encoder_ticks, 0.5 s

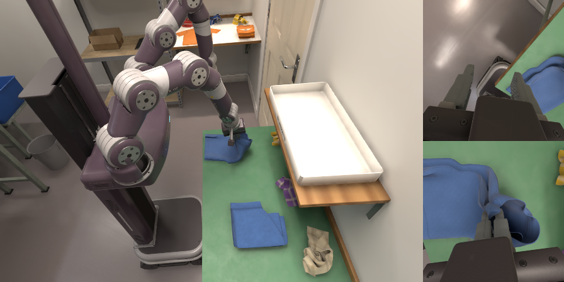R joints -35 36 45 75 57 9 -109, 427 106 868, 19 29 -94, 98 -4 18, 7. L joints 29 46 -6 134 -50 -1 44, 352 349 915, 10 5 -99, 40 -92 0, 59. Torso joints 770. Base. Camera 319 -636 1653, -1 68 -73, 100 -6 -7
1647,2457,2560,2904,2693,2149,807,7,2378,2568,1984,3570,1479,2040,2552,59,770,0,0,2048

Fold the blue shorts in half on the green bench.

1608,2341,2572,3012,2695,2135,843,4,2378,2572,1978,3571,1478,2041,2554,59,770,0,0,2048
